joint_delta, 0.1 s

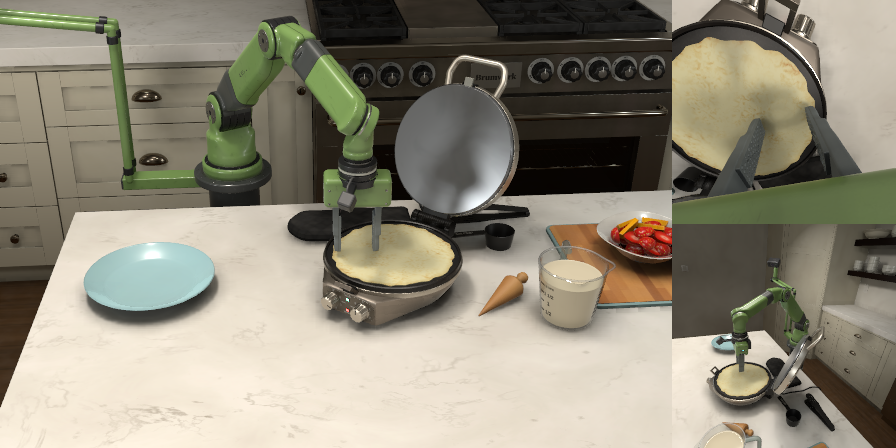R joints -26 44 66 -24 83 5, 459 227 996, 0 0 -100, -5 -100 0, 54. Camera 1797 90 1770, -88 7 -48, 8 100 0

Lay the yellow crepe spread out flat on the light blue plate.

R500506514509475509500
